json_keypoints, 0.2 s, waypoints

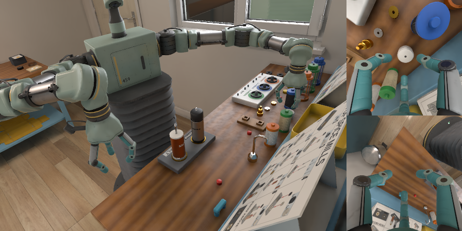R 516 -258 235, 0 0 -100, -43 90 0, 60, tips 0 -38 146, 33 19 146, -33 19 146. L 521 548 87, -1 0 -100, 8 100 0, 62, tips 0 39 146, 34 -19 146, -34 -20 147. Base. Camera 1023 -326 680, -73 39 -56, 54 84 -11
{"right": {"points": [515.3, -257.3, 355.5, 533.1, -293.9, 235.6, 498.3, -221.4, 235.3], "thumb": [0.0, -38.0, 146.3], "index": [32.9, 19.1, 146.1], "middle": [-33.4, 19.3, 146.1]}, "left": {"points": [522.2, 547.8, 206.7, 524.0, 588.5, 86.6, 517.8, 506.8, 86.8], "thumb": [0.0, 39.0, 146.3], "index": [33.9, -19.3, 146.4], "middle": [-33.7, -19.5, 146.6]}, "base": [0.0, 0.0, 0.000]}

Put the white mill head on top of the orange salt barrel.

{"right": {"points": [515.1, -257.7, 355.5, 532.9, -294.2, 235.6, 498.0, -221.5, 235.4], "thumb": [0.0, -37.9, 146.3], "index": [33.0, 19.2, 146.0], "middle": [-33.1, 19.0, 146.1]}, "left": {"points": [523.3, 551.2, 190.1, 525.4, 592.7, 70.2, 519.3, 510.6, 69.9], "index": [34.0, -19.3, 146.4], "middle": [-33.6, -19.4, 146.5]}}
